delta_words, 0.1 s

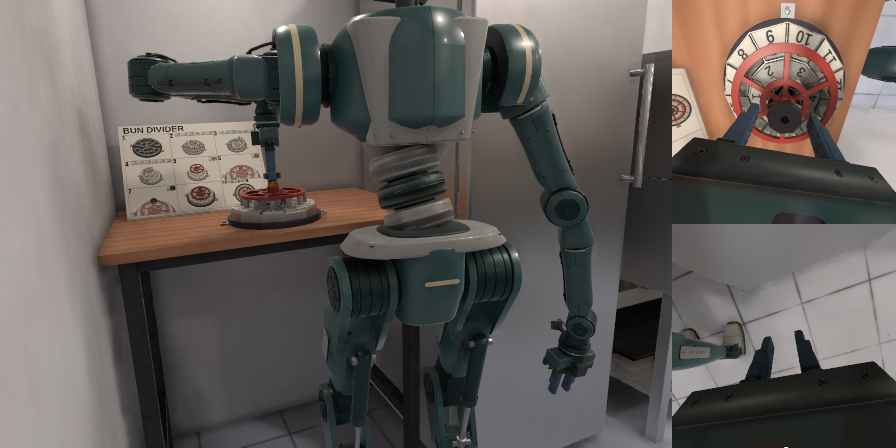R 547 689 1036, -7 97 23, 96 0 27, 30. L -178 127 1202, 0 100 0, 18 0 -98, 67. Base. Camera 1131, -1 22 98, 100 4 0

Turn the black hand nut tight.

R right 1 tipaway 0 L right 1 near 1 ccw 28 B500500500
